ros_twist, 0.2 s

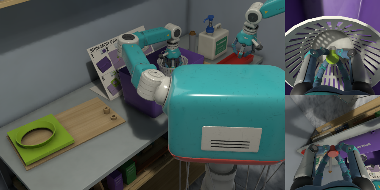R 381 -96 309, 26 12 -96, 30 93 20, 21, tips 0 -17 122, 18 0 123, 0 17 122, -17 0 122. L 551 218 133, 0 0 -100, -9 100 0, 27, tips 0 20 123, 20 0 123, 0 -20 123, -21 0 123. Base. Camera -936 163 961, 82 13 -55, 12 -99 -5

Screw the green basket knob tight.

right_twist: {linear: {x: 0.000, y: 0.000, z: 0.000}, angular: {x: 0.00, y: 0.00, z: 0.00}}
right_gripper: {position: 0.006}
right_thumb: {thumb_x: 0.000, thumb_y: 0.000, thumb_z: 0.010}
right_index: {index_x: 0.000, index_y: 0.000, index_z: 0.005}
right_middle: {middle_x: 0.000, middle_y: 0.000, middle_z: 0.000}
right_ring: {ring_x: 0.000, ring_y: 0.000, ring_z: 0.005}
left_twist: {linear: {x: 0.000, y: 0.004, z: -0.007}, angular: {x: 0.01, y: -0.01, z: -1.73}}
left_gripper: {position: 0.010}
left_thumb: {thumb_x: 0.000, thumb_y: -0.062, thumb_z: -0.041}
left_index: {index_x: -0.080, index_y: 0.000, index_z: -0.059}
left_middle: {middle_x: 0.000, middle_y: 0.082, middle_z: -0.064}
left_ring: {ring_x: 0.082, ring_y: 0.000, ring_z: -0.063}
cmd_vel: {linear: {x: 0.000, y: 0.000}, angular: {z: 0.00}}
